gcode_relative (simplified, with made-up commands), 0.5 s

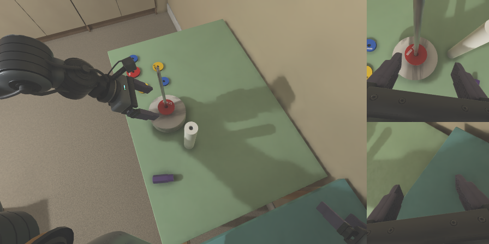R 288 -423 117, 57 21 -80, -1 -97 -25, 94. L 409 197 195, 34 -53 -78, -82 -58 3, 90. Base. Head 19 69. Camera 213 19 657, 34 12 -93, 33 -94 0

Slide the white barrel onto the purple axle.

T2 G91 G1 X-32.4 Y-97.3 Z33.0 A10.8 B6.3 C10.7 S89.7
